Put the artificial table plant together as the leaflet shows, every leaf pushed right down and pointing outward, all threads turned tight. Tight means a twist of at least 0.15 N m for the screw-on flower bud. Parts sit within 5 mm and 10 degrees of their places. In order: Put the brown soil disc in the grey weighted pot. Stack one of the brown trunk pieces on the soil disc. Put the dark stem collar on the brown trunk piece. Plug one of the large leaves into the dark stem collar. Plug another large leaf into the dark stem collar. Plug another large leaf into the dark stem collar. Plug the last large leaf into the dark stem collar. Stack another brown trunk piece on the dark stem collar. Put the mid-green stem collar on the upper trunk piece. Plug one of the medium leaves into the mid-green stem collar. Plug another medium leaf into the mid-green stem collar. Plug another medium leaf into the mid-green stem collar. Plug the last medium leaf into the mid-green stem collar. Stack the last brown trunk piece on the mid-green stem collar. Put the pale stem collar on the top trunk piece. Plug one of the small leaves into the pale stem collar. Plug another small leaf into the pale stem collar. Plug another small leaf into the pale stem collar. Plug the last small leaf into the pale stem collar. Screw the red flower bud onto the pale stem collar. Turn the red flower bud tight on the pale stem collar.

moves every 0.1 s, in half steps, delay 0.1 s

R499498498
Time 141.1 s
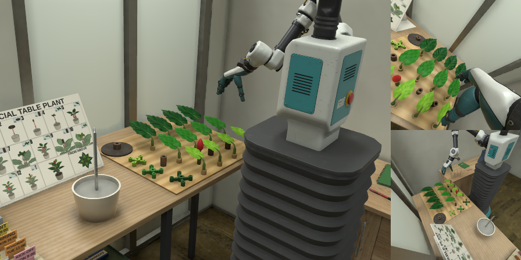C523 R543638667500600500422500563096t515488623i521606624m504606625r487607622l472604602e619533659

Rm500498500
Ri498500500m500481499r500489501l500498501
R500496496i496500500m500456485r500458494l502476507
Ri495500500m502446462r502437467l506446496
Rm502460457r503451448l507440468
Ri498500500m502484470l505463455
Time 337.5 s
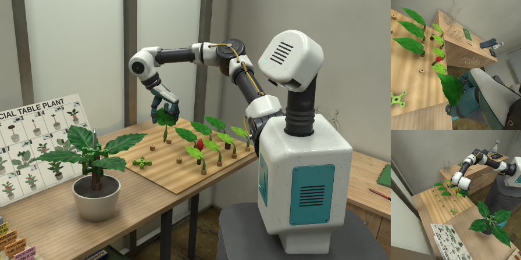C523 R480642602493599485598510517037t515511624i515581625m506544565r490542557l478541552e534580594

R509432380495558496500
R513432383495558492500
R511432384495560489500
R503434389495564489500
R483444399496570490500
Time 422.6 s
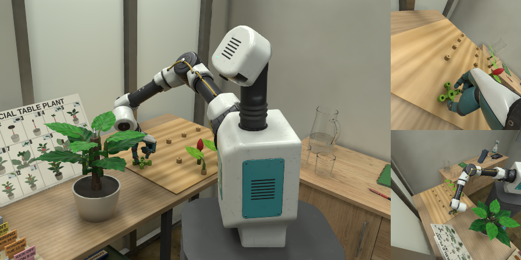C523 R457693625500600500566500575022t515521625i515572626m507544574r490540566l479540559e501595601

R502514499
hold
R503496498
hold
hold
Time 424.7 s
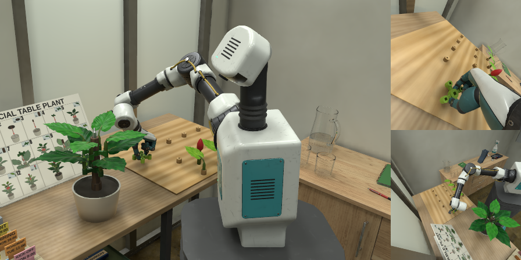C523 R457688625500600500566501575009t514530624i517563625m507544567r490540560l479541554e506595603

R501378490499506503500m500500497r500501498l500500498
R499368472499518506500
R498362452496534512500
R496366427494550516500t504523492m500501499r500501499l500501499
R493376407490564518500
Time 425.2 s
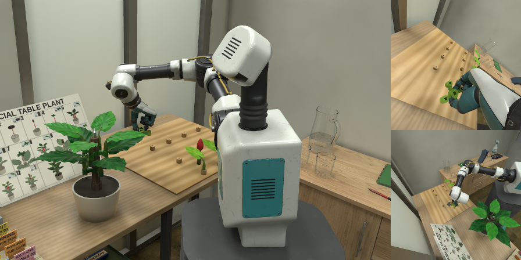C523 R456660620495600499574505568009t515530624i517563625m507544563r490541557l478541552e517595606

R493384393491570515500
R495388387490570511500
R496390386492568505500
R498394385491568501500
R500394381491568496500
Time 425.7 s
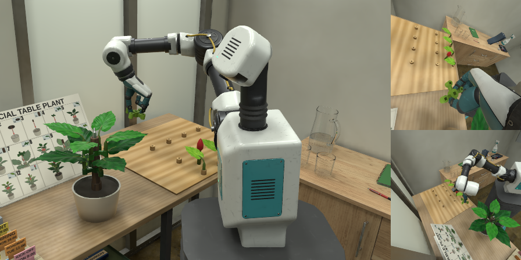C523 R455634599483599499595517525010t515530624i517563625m507545563r490542556l478542551e514572596

R502398380491564494500
R505398378491562489500t505523492r500501499
R505402378493562485500
R501412379494564483500
R489430386494568483500
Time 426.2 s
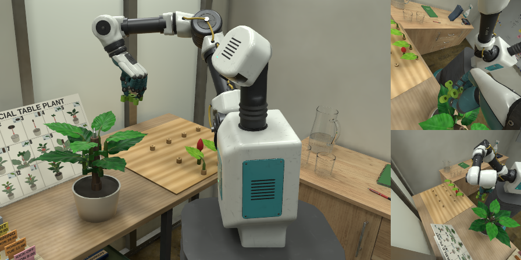C523 R455608568490599502594510466010t516529624i517563625m507545563r490543556l478542551e511556582

R469466411494574487500
R451504438495578492500
R439534463495580496500
R435548475497580499500
R434550478498582501500
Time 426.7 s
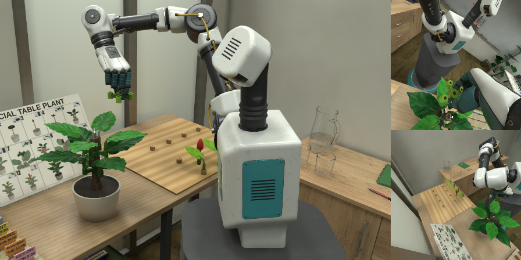C523 R448602549501600501559500419010t517529624i517563625m507545563r490543556l478542551e506553577

R437548476499580503500
R440548477499576503500
R448548481499568503500
R466548488499550503500
R487544494499528503500
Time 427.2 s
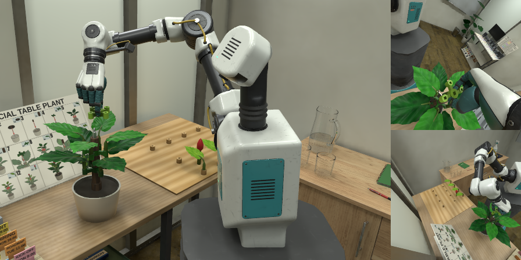C523 R434614545501600500505500400010t517529624i517563625m507545563r490543556l478542551e505558582

R499528498
hold
hold
hold
R502496496500502500500
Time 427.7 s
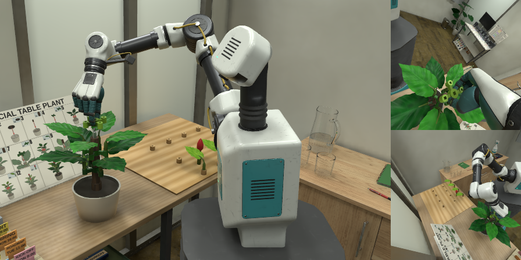C523 R431621544500600500487500401010t517529624i517563625m507545563r490543556l478542551e506561585

R500500496499510503500
R498502497498514504500
R499504498499512503500
R501502497
R502502496
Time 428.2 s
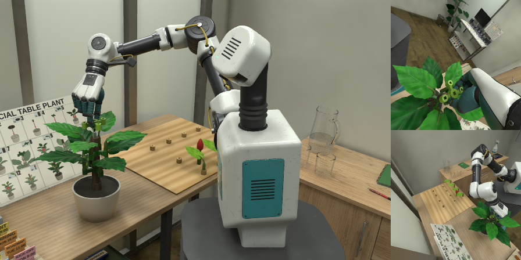C523 R430622544499600499480499402010t517529624i517563625m507545563r490543556l478542551e507563587

R501502497
R502504499
R502506499
R503506498
R503506498
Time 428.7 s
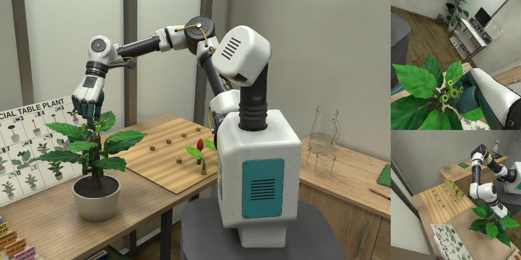C523 R430624544499600499480499402010t517529624i517563625m507545563r490543556l478542551e507563588

R503506498
R502508496
R502508496
R502508499
R502506499
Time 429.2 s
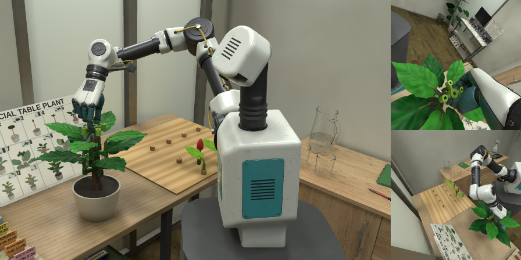C523 R430626544499600499480499402010t517529624i517563625m507545563r490543556l478542551e507564588

R503506498
R502506496
R502506496
hold
hold
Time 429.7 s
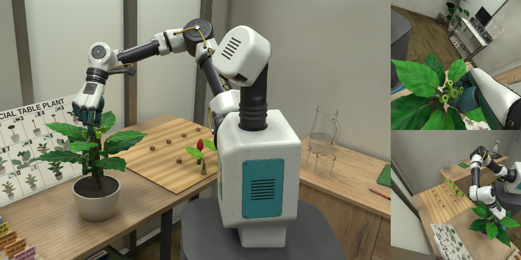C523 R430629544499600499480499402010t517529624i517563625m507545563r490543556l478542551e506565589

hold
R502504499
R502512499
R503512498
hold
hold
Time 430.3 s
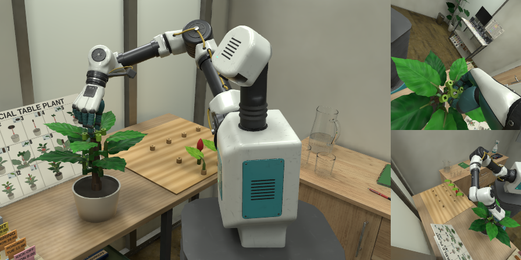C523 R430631544499600499480499402010t517529624i517563625m507545563r490543556l478542551e506566589

hold
Rt502512497i501489497
Rt499500500i500499500
Rt500498500i500502500
Rt500496500i500504500
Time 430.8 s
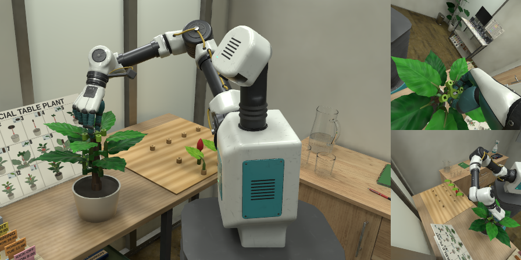C523 R430631544499600499480499402012t516528625i516564626m507545563r490543556l478542551e506566589

Rt500492500i500509500m500499503r500499502l500499501
Rt499492500i499508500m500499507r500497503l501497503
Rt499496500m500498507r500498506l500499504
Ri499501500m499500506r500499504l500499503
Rm499500505l500501504
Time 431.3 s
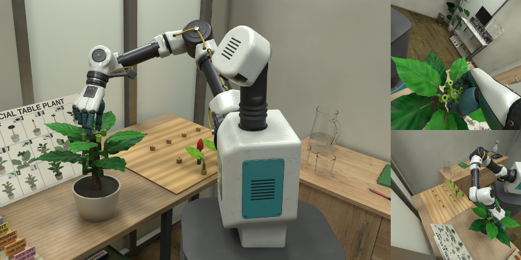C523 R430631544499600499480499402024t516520624i516574626m507543570r490540560l478540554e506566589

Rr500500502l501499504
R502488499m500500502l501499504
R502476499r500500502
R501456497r500500502
R502438496r500500502
